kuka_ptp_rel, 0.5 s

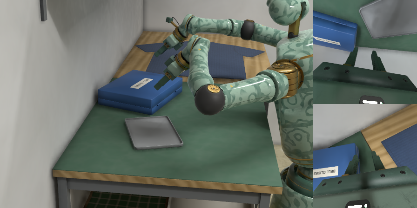R joints 114 23 -84 77 80 -82 -102, 780 -111 148, 71 5 -70, 7 -100 0, 40. L joints 104 66 -64 130 98 -109 -81, 572 291 154, 66 5 -75, -8 100 0, 40. Torso joints 130. Base. Camera -179 1809 747, 42 -83 -37, -89 -46 2

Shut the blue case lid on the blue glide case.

END
